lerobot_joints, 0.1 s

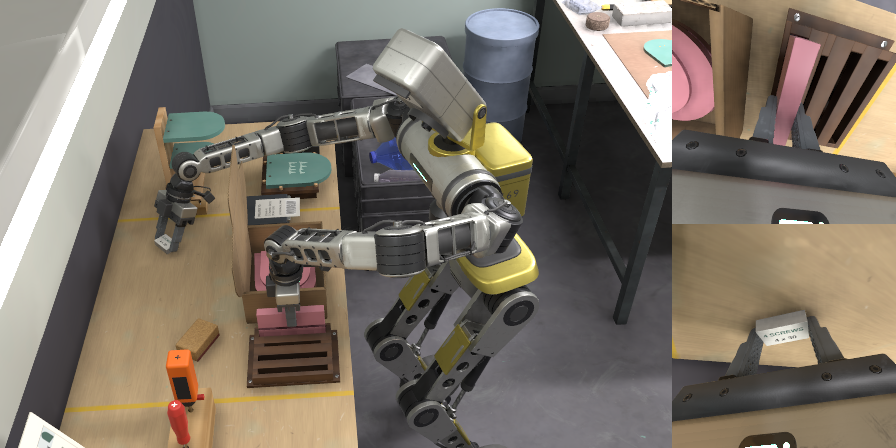R joints 71 33 -63 44 76 -63 -19, 675 -309 16, 43 19 -88, -42 91 -1, 54. L joints 115 26 -125 95 113 -66 42, 462 119 78, 0 0 -100, 27 96 0, 18. Torso joints 354. Base. Camera 698 1245 1277, -23 -74 -64, -94 33 -4
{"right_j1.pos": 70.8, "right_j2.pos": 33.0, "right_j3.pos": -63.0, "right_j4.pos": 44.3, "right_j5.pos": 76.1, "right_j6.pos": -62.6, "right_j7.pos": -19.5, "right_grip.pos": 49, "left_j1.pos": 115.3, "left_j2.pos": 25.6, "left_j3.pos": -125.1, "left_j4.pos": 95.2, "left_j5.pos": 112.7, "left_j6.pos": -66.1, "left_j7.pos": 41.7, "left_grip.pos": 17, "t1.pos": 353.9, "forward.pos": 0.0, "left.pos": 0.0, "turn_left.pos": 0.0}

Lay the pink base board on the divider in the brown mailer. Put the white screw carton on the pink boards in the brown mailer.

{"right_j1.pos": 70.8, "right_j2.pos": 33.0, "right_j3.pos": -63.1, "right_j4.pos": 44.4, "right_j5.pos": 76.1, "right_j6.pos": -62.7, "right_j7.pos": -19.4, "right_grip.pos": 48, "left_j1.pos": 115.4, "left_j2.pos": 25.6, "left_j3.pos": -125.1, "left_j4.pos": 95.2, "left_j5.pos": 112.8, "left_j6.pos": -66.2, "left_j7.pos": 41.7, "left_grip.pos": 0, "t1.pos": 353.9, "forward.pos": 0.0, "left.pos": 0.0, "turn_left.pos": 0.0}
